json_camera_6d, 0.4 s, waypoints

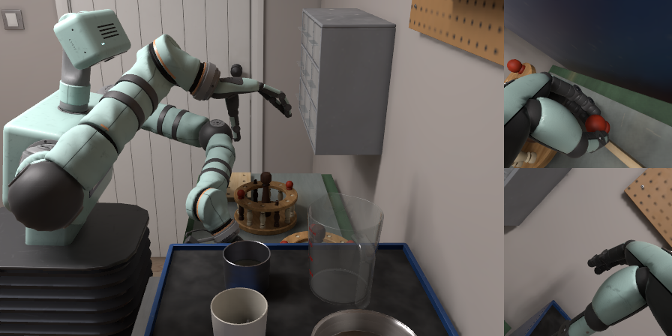R 16 -80 871, 43 80 43, 89 -46 -2, 81, tips 13 -10 103, 18 89 104, 3 90 105. L -13 261 1070, 0 92 39, -93 -15 35, 16, tips 13 -25 104, 20 -54 105, 6 -54 105. Base. Camera 710, 0 -92 -39
{"right": {"position": [0.016, -0.080, 0.871], "rotation": [-0.186, -0.385, 0.904, 0.885, -0.465, -0.016], "gripper": 0.081, "thumb": [0.013, -0.010, 0.103], "index": [0.018, 0.089, 0.104], "middle": [0.003, 0.090, 0.105]}, "left": {"position": [-0.013, 0.261, 1.070], "rotation": [-0.379, 0.362, -0.852, -0.925, -0.147, 0.350], "gripper": 0.016, "thumb": [0.013, -0.025, 0.104], "index": [0.020, -0.054, 0.105], "middle": [0.006, -0.054, 0.105]}, "base": [0.000, 0.000, 0.000]}

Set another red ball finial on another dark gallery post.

{"right": {"position": [0.016, -0.081, 0.872], "rotation": [-0.185, -0.384, 0.904, 0.886, -0.464, -0.016], "gripper": 0.081, "thumb": [0.013, -0.010, 0.103], "index": [0.018, 0.089, 0.104], "middle": [0.003, 0.090, 0.105]}, "left": {"position": [0.011, 0.200, 1.139], "rotation": [-0.336, 0.366, -0.868, -0.942, -0.128, 0.311], "gripper": 0.001, "thumb": [0.013, -0.035, 0.102], "index": [0.020, -0.049, 0.104], "middle": [0.005, -0.048, 0.103]}, "base": [0.000, 0.000, 0.000]}
